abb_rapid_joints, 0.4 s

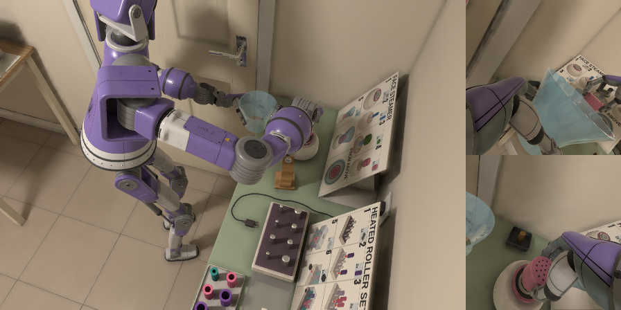R joints 88 42 -93 86 77 -39 4, 550 -120 132, 0 1 -100, 74 68 0, 49, tips 15 13 124, 24 78 126, 6 77 125, -10 43 56. L joints 3 26 -32 103 -51 -8 148, 410 35 62, 41 -87 -28, -90 -43 0, 92, tips 15 8 124, 21 -102 125, 4 -96 126, -12 -95 121. Torso joints 514. Base. Camera 119 -864 1156, 12 56 -82, 97 -25 -2
T_ROB_R: MoveAbsJ [88.1,42.2,-92.7,86.0,77.1,-39.3,4.2], vmax, fine, tool0;
T_ROB_R: g_MoveTo 49.1;
T_ROB_R: Set_thumb [14.9,13.4,124.5];
T_ROB_R: Set_index [24.3,77.9,125.6];
T_ROB_R: Set_middle [5.7,77.2,125.3];
T_ROB_R: Set_ring [-9.8,42.7,55.5];
T_ROB_L: MoveAbsJ [3.1,25.7,-31.5,102.7,-50.8,-8.2,148.4], vmax, fine, tool0;
T_ROB_L: g_MoveTo 91.6;
T_ROB_L: Set_thumb [14.5,7.7,124.2];
T_ROB_L: Set_index [20.7,-102.0,125.4];
T_ROB_L: Set_middle [3.8,-95.8,126.0];
T_ROB_L: Set_ring [-12.4,-95.3,121.4];
Set_torso [514.0];
Set_base [0.0,0.0,0.0];

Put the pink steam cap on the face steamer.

T_ROB_R: MoveAbsJ [85.8,41.2,-92.9,83.9,76.2,-37.2,3.3], vmax, fine, tool0;
T_ROB_R: g_MoveTo 34.4;
T_ROB_R: Set_thumb [16.5,40.3,119.5];
T_ROB_R: Set_index [22.6,64.4,123.5];
T_ROB_R: Set_middle [5.6,65.3,122.3];
T_ROB_R: Set_ring [-9.8,42.2,55.6];
T_ROB_L: g_MoveTo 77.1;
T_ROB_L: Set_thumb [16.1,-11.3,127.2];
T_ROB_L: Set_index [20.9,-94.0,127.4];
T_ROB_L: Set_middle [3.6,-92.7,126.2];
T_ROB_L: Set_ring [-12.4,-95.1,121.4];
Set_base [0.1,0.0,0.0];
